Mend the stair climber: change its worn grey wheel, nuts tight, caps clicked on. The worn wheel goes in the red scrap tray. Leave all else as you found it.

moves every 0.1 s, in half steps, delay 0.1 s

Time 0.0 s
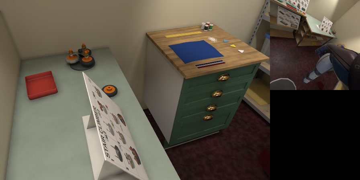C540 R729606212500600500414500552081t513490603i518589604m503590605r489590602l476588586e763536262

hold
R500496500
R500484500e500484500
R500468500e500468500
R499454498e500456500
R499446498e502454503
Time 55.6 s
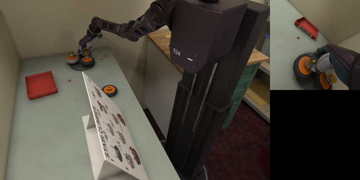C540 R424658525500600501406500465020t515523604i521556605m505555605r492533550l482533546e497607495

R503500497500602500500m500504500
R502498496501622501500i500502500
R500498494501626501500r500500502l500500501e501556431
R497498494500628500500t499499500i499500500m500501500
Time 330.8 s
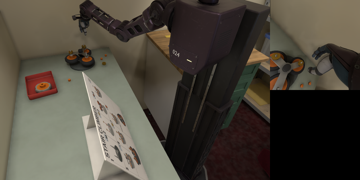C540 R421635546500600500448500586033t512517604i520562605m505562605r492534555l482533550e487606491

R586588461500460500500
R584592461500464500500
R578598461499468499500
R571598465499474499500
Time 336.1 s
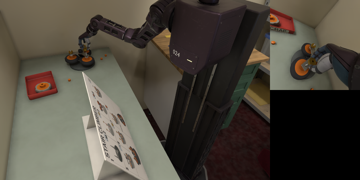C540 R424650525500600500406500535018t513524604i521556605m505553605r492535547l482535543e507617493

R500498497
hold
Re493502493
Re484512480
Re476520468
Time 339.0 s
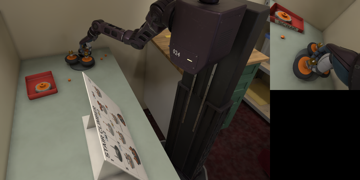C540 R424658525501600499403501525017t510525604i520555605m505554605r491536547l482535543e505617491

R499500496501622501500t506519494i498489496m500490497e452540419
R499500496501624501500
R499500496501614499500t504515496i498492498m500493498e414504419
R499500496501576499500t501506499i500497500m500498499
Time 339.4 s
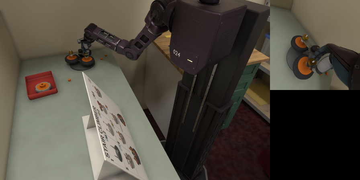C540 R424658525499600499452501588018t511524604i520555605m505553605r491536547l482535543e498625477

R497500494501526499500t499500500i500502501m500502500e466498463
R499500496503458500500t500498500i500504500m500503500
R500500497501406501500t501496500i500505500m500505500
R503498500501378501500
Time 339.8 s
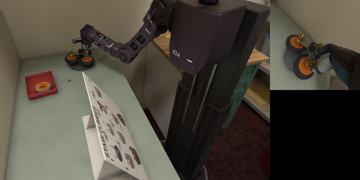C540 R423658525500600499454501589023t510522604i520558606m505557606r491536547l482535543e491625470

R503496500500372500500t502504500i500495499m500499499r501498508l501498507
R503496500499372501500t503510499m500495499l501498506
R500496500499378501500t503517496i499491498m500491498r500499503l500499503
R500494500498422504500t502520493i498490497m500490496r500500498l500500498
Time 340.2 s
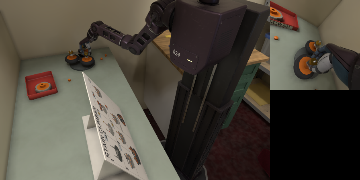C540 R424658525501600500402502521021t513523604i520557605m505557605r492534554l482533549e503622485

R500494497500474503500
R500496497501544501500t500520493i499489497r500500498
R500496497500594500500t499514496i499492498m499495498r500500498l501501498
R500496494500622500500m499494499r500500498e483548426
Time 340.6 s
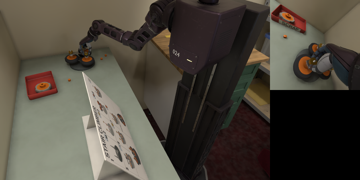C540 R424658525501600500402501517018t512524604i520556605m506555604r492534551l482533546e503618489

R499498496500630500500t502517495i498491498m500493498r500500498l500500498
R499498496503630500500t504518494i499490497m500492497r500501498l500500498
R500496497503624500500t503515496i499492498m500493498
R500496497503582500500t501505499i499498500m500498500r500500501l500500501e433490445
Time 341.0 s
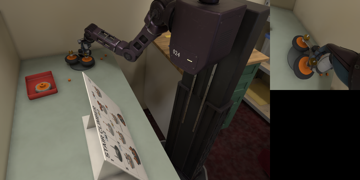C540 R424658525500600499451501587018t510524604i520555605m505555605r492534548l482534544e497626474

R500496497501526499500t500499500i499502500m500502500e464494467
R501498499501458499500t501498500i500504500m500504500
R501498499500406500500t501497500i500505500m500504500
R504500502500378500500i500503500
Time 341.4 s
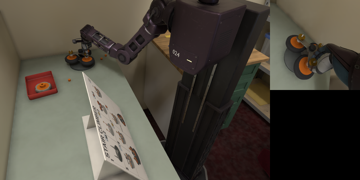C540 R424658525500600500454500589024t510522604i520558605m505558605r492534550l482534545e490626468

R503498500500370500500i500501500
R503498500500370500500t501498500r500500502l500500501
R500498500499372501500t503505500i500495500m500495500r500500506l500499505
R500496500497380503500
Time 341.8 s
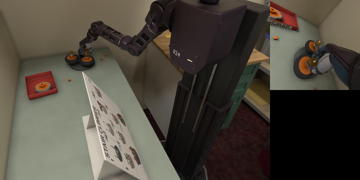C540 R424658525501600500402501521028t511520604i520560605m505560605r492534551l482533546e502623483

R499496499497392503500i500495500m500495500
R500496497499416501500t500506498i500497499m500498499r499500500
R500496497499456501500t499514496i499495498m500496498r499500498l500501498
R502498496500504500500t501521493i499491497m500493497l501500498
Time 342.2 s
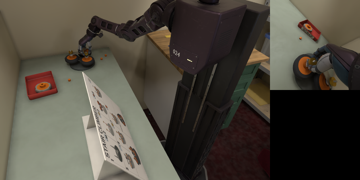C540 R424658525501600500410500456020t513523604i520556605m505555605r492534555l482533550e494608495

R502498496500556500500t501518494i499492497m500494497r500500498l501500498
R502496496500592500500t501519493i499491497r500500498l501500498
R502498496500614500500r500500498
R500498494501624501500t503518494m499493498r500500498l500500498e522566439
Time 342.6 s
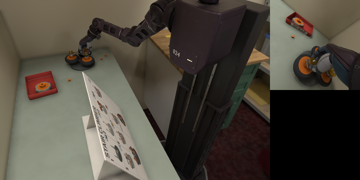C540 R424658525501600499400501496018t511525604i521556605m505555604r491534552l482533547e500614492

R499496496501628501500t504517494m499492497r500500498l500500498
R499496496501630501500
R499498496501632499500t505517494r500501498l500501498
R497496497501622499500t503513496i498493498m500495498r500500498e414498422
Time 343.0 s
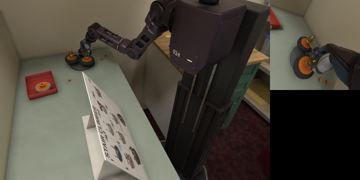C540 R424658525500600499433501574018t511525604i521556605m505555604r492534550l482533545e501625479

R497496497503580500500t501505499i499498500m500498500r500499500l501500500
R499496496503526500500t500499500i500501500m500501500r500500501l500500501e466494469
R501498499501456499500t501498500i501503500m500503500r500500501
R501498499500404497500t501498500i501504500m500503500r500500501l500500501
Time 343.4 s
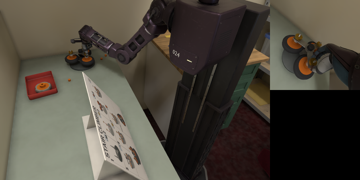C540 R424658525499600500469500595021t510523604i520557605m504556605r492534550l482534545e489625468

R503498500501378499500m500502500
R501498501500370500500t500499500i500501500
R503498500499368501500i500499500
R501498501499370501500t502504500i499496500m501496500r500500505l500499505
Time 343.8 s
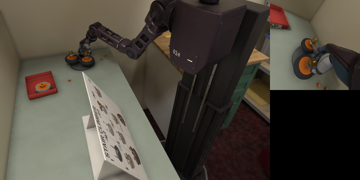C540 R424658525501600500409501542026t510521604i521560605m504559605r492533550l482534545e500625479

R500498500499382501500i499496500
R499496499499394501500i499496500m501496500
R500496497499418501500i499499500m500500499
R500496497499454501500t500512497i499496499m500497499r500501498l501501499
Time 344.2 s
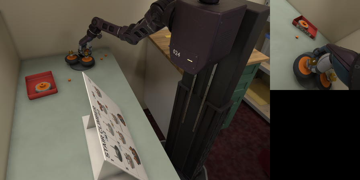C540 R424658525501600501406501465022t512522605i520556605m505556605r492533555l482533550e498611493

R502498496500504500500t501519494i499493498m499493498r500500497l501500498
R502498496500556500500t500514496i500494499m500495499l501500498
R503498494500592500500t501515495i499494498m500496498r500500498l500500498
R503498494500614500500t503516495i499493498m500495498r500500498l500500498
